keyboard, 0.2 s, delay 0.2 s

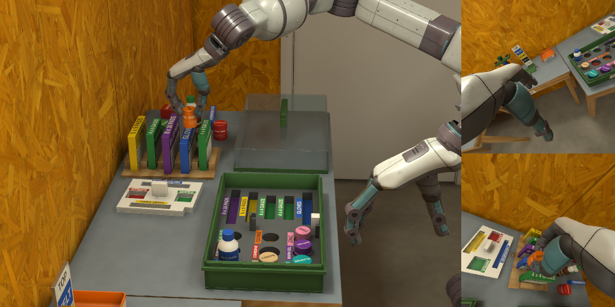R -124 719 1736, -1 100 1, -94 -1 35, 26, tips 22 33 153, 30 79 154, 5 81 154. L 257 640 1019, 0 100 0, 100 0 5, 119, tips 21 14 152, 30 -130 154, 6 -130 154. Base. Camera 913, -1 44 90, 100 2 0

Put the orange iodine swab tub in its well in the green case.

R> d22 f4 s42 q3 x15
